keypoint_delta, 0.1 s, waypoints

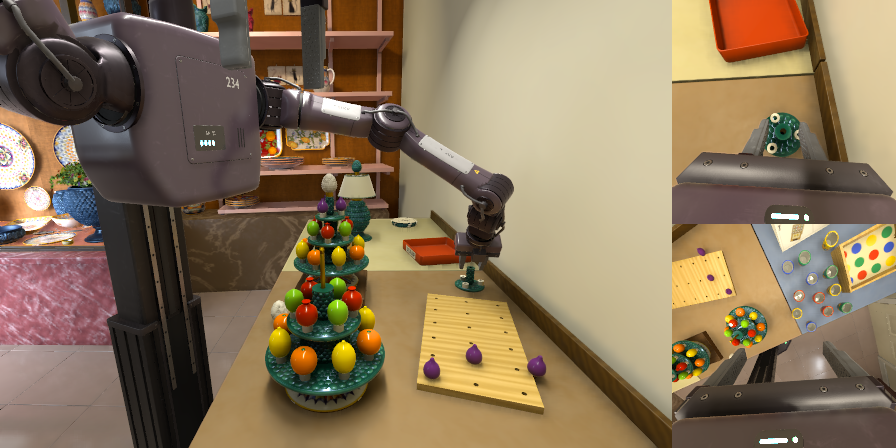R -46 -62 315, 0 100 0, -40 0 -92, 110. L 384 363 908, 12 82 56, 98 0 -21, 42. Base. Camera 1290, -1 25 97, 100 2 0

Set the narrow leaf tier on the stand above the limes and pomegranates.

R500500499500501501500501501 L500517499501500500501500500 B500500500
